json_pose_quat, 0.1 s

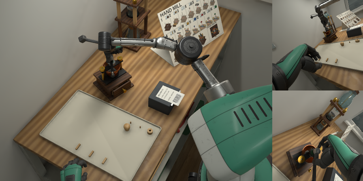R 616 -431 1048, 3 0 -100, 2 -100 1, 11, tips 18 28 107, 18 64 108, 6 45 63, -10 42 56, -22 42 51. L 564 85 968, 1 -55 -83, -41 76 -51, 16, tips 15 -32 124, 21 -62 125, 4 -62 125, -13 -63 122, -28 -65 109. Base. Camera 256 473 2004, 16 -61 -78, -97 -25 -1
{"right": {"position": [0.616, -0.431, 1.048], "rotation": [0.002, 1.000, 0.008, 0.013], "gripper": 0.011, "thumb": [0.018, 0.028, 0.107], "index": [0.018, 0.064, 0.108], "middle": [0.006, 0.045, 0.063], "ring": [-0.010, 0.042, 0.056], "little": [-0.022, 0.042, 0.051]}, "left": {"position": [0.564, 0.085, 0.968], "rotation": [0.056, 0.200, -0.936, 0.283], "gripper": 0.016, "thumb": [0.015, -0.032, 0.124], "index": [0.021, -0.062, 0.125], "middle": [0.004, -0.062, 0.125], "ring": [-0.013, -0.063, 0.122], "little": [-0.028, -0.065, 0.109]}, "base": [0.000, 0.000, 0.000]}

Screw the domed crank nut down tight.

{"right": {"position": [0.616, -0.430, 1.045], "rotation": [0.005, 0.993, -0.114, 0.008], "gripper": 0.000, "thumb": [0.018, 0.032, 0.105], "index": [0.018, 0.059, 0.106], "ring": [-0.010, 0.043, 0.056], "little": [-0.022, 0.041, 0.051]}, "left": {"thumb": [0.015, -0.031, 0.124], "middle": [0.004, -0.063, 0.125], "little": [-0.028, -0.064, 0.109]}}
